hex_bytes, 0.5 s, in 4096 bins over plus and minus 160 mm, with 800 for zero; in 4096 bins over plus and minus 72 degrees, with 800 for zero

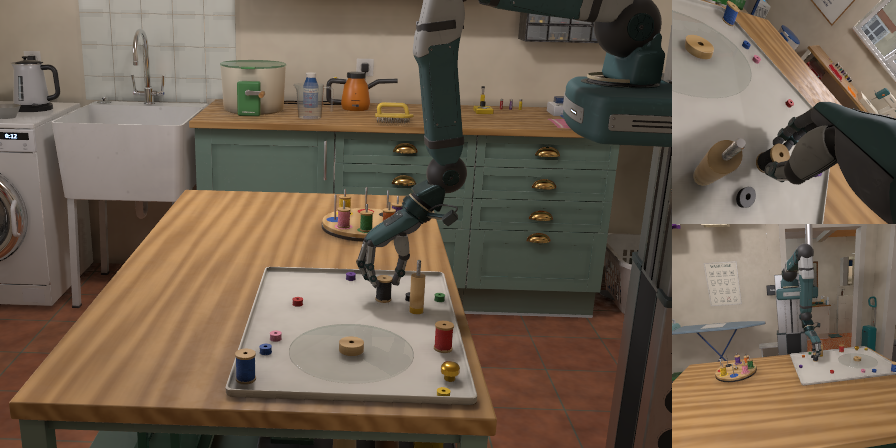R 105 559 1404, 0 100 0, -100 0 -9, 25, tips 15 25 125, 24 64 126, 7 67 126. Base. Camera 1469, 1 31 95, 100 -2 0

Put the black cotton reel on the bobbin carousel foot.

7AD7F1674800800815E7E8068447F37FA7D87F38017E47EB800800800
